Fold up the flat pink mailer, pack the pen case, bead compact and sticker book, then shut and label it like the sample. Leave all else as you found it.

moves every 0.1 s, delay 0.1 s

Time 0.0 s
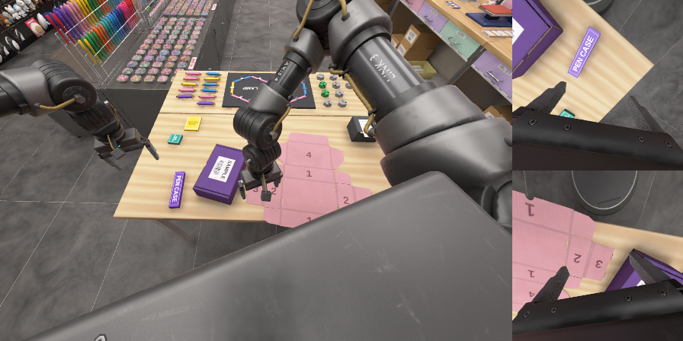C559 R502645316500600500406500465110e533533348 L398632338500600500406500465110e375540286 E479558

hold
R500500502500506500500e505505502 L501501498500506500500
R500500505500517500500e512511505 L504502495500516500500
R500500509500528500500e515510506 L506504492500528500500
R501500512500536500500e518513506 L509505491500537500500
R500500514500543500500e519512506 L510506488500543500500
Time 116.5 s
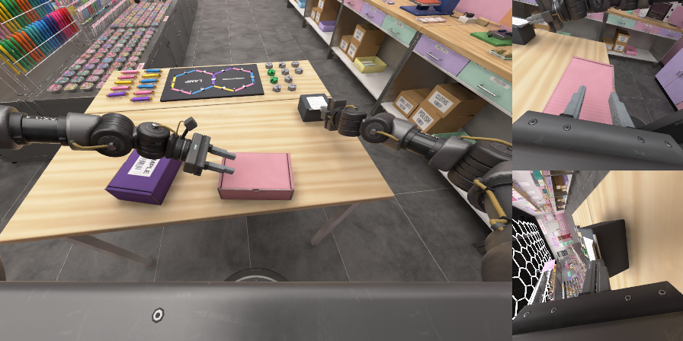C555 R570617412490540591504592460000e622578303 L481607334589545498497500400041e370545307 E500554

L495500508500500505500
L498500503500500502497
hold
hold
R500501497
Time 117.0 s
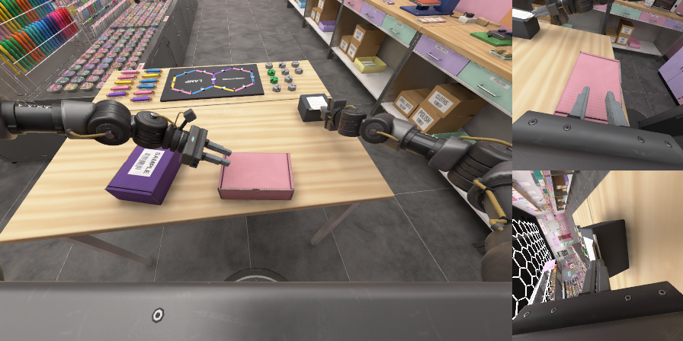C555 R570617412490540591504592461000e622578303 L479607336587550497497500400030e370543307 E500554

R501499494
R501493489
R502486483
R502477481
R502475481e515483492
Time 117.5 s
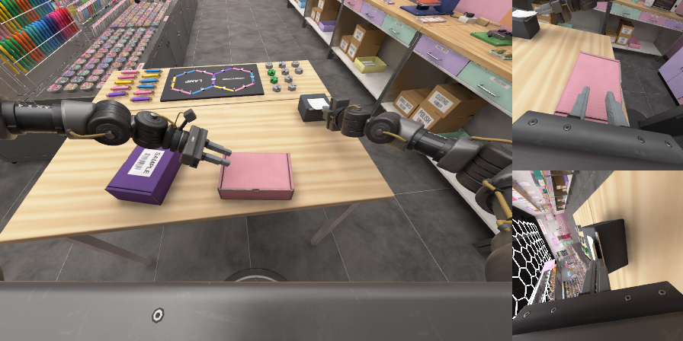C554 R571613408490540591504592460000e625577301 L480607336587550497497500400030e370543307 E500554

R502473483e513482494 Le501496502
R502472486
R501474490
R499479492
R490487487
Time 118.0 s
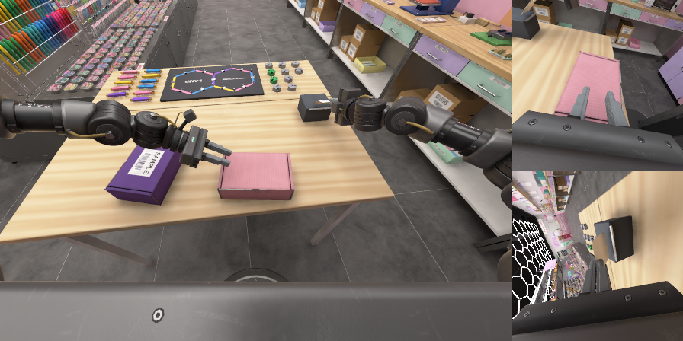C554 R571599400490540591504592460000e631568297 L479607336587550497497500400030e371542308 E500554

R480496479500499500500
R471499471500493500500
R467500467500485500500
R465499464500476500500
R462500461500470500500
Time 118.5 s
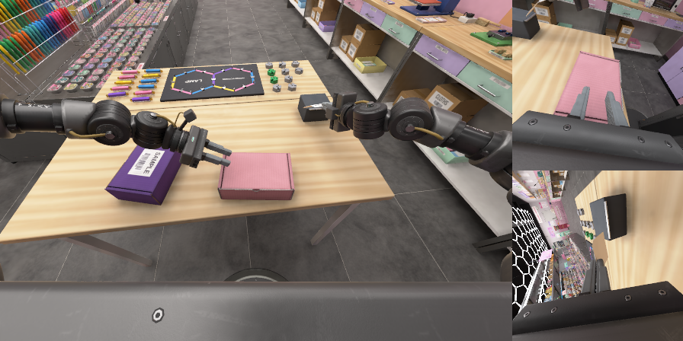C555 R559598387478540589510592461000e633569296 L480607336587550497497500400030e371542307 E500554

R460499459500467500500
R460499459500467500500e509495490
R460499460500467500500
R459499460500466500500
R459500459500466500500
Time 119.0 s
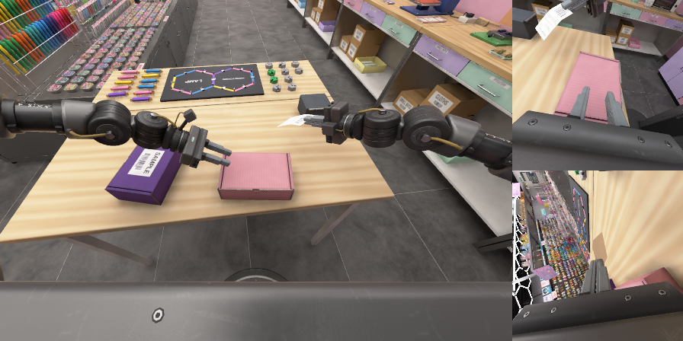C555 R538598367434541563530591472000e638568290 L480607336587550497497500400030e371542307 E500554

R460499460500466500500
R460500459500466500500
R460500459500467500500
R462503462499472500500e479497523
R465506465499479500500
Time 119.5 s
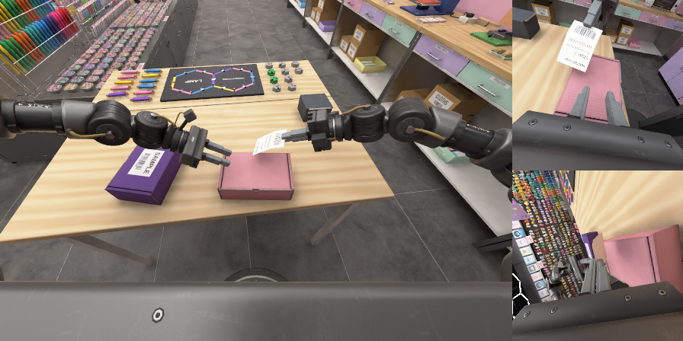C555 R517598346410541517540591493000e632567296 L479607336587550497497500400030e371542307 E500554

R473511472500488500500
R480515478
R490512488
hold
hold
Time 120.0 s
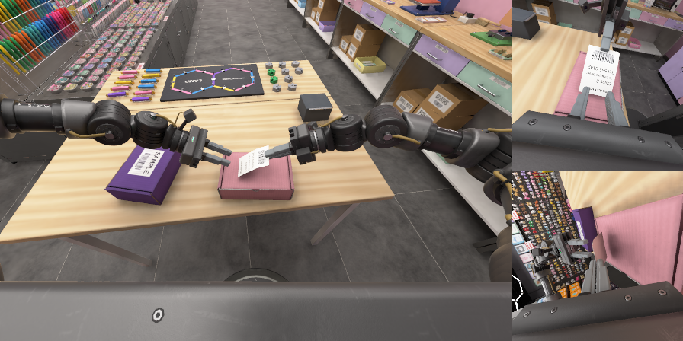C555 R506603336409541503541591499000e625570303 L479607336587550497497500400030e371542307 E500554

hold
R502511501
R504522501 L501501500
R506526500 L508509500
R506522500 L515518500
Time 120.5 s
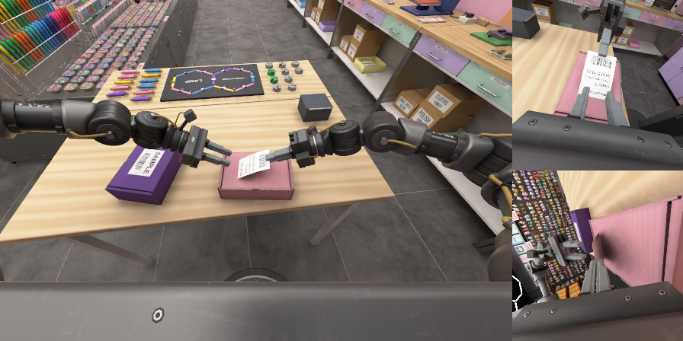C555 R507608336409541503541591499000e625573302 L480607336587550498497500400030e371542308 E500554

R506518500 L519523500
R505514500 L518523500
R503508500 L513518499
R501503499500500500514 L509514499
L504507500
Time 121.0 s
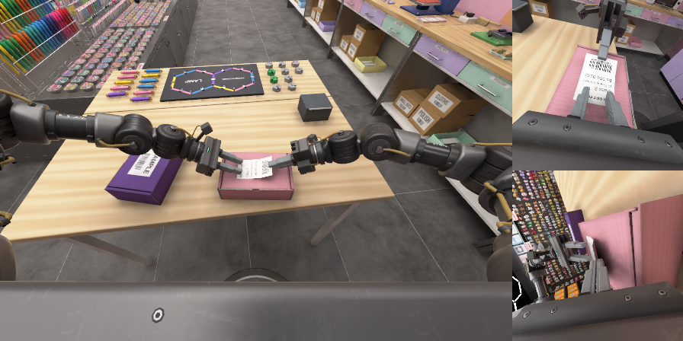C555 R510616336409541503541591499000e626577300 L488618336587550497497500400030e378550314 E500554

hold
hold
hold
hold
R502499501
R510497500
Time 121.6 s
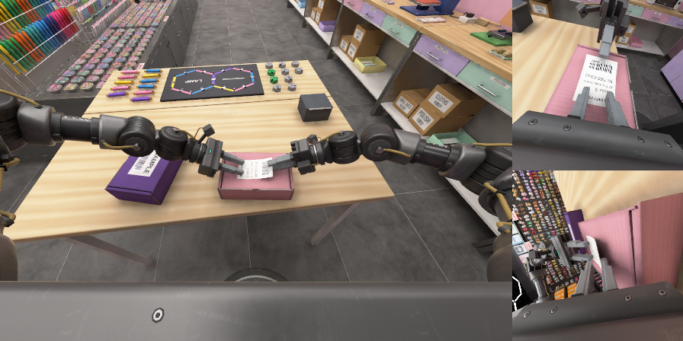C555 R510616336409541503541591499014e626577300 L489619336587549498497500400030e379551314 E500554

R519496500500500500496
R523498500
R521503500
R513510500
R506515500e502502497 L501502500
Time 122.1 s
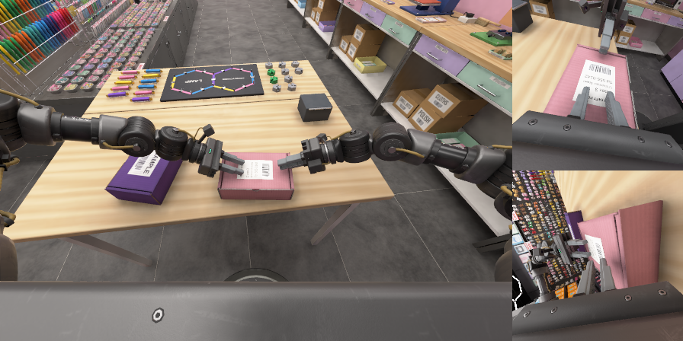C554 R518615336409541503541591499010e631575295 L489619336587549498497500400030e379551314 E500554

R501511500 L508502500
L516501500
L526501500
L533501500e526500516
L536501500
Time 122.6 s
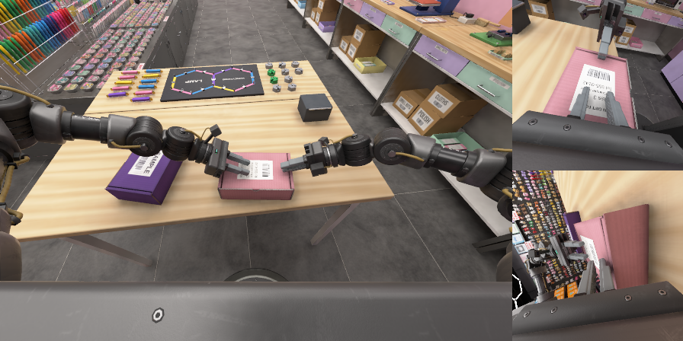C554 R520618336408540503540592500009e632576294 L495619336587550498497500400030e383552317 E500554

L535501501
L532501500
L526501500501500500500
L514501501503500500500
L502502501504500500500
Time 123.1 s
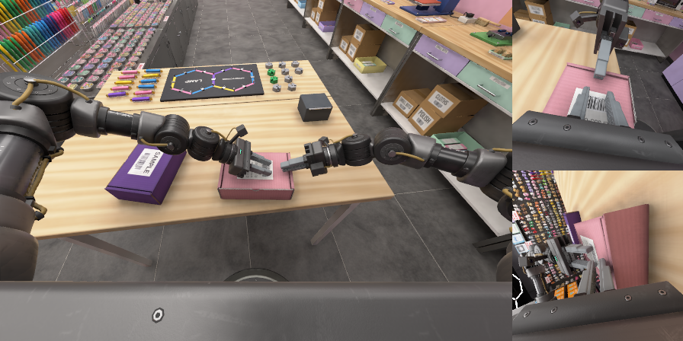C554 R520618336408540503540592499008e632576294 L512619336587550498497501400030e397553324 E500554

L486502501
L474502501
L464502501
L460502501e469494484
L458502501e469491483
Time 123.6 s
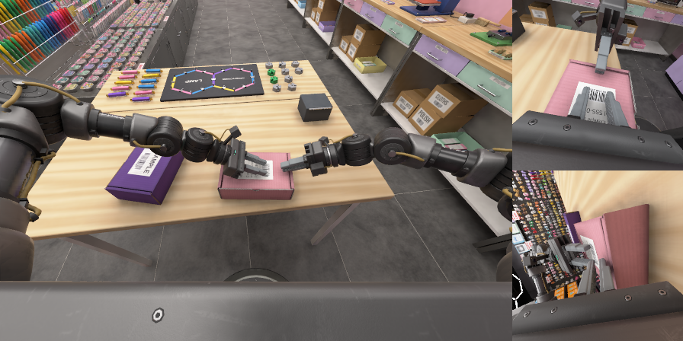C554 R520618336408540503540592499008e632575294 L505619336587549499497504400030e391553321 E500554

L462502501
L476502501
L489502501
hold
hold
